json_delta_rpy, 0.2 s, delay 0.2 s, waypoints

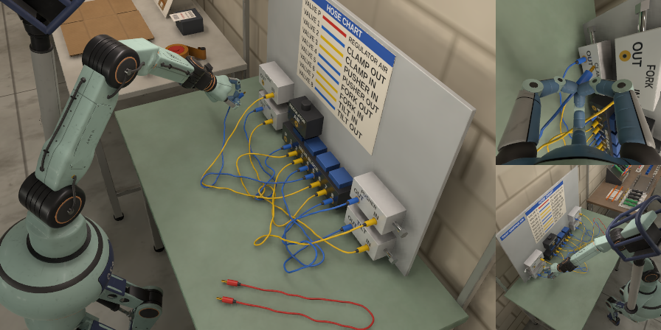R 426 525 130, 55 43 -71, 83 -39 41, 2, tips 0 -10 133, 6 3 129, -8 7 133. Base. Camera 447 -811 1105, 1 72 -70, 100 -2 0

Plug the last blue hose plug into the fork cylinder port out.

{"arm": {"position": {"x": 5.3, "y": 12.0, "z": 16.9}, "rotation": {"roll": 0.9, "pitch": 0.2, "yaw": -12.0}, "grip": 0.00, "thumb": {"thumb_x": 0.0, "thumb_y": 5.3, "thumb_z": -3.9}, "index": {"index_x": -2.4, "index_y": -1.1, "index_z": -1.9}, "middle": {"middle_x": 7.4, "middle_y": -6.4, "middle_z": -6.8}}, "base": {"forward": -0.2, "left": -0.1, "turn_left": 0.0}}
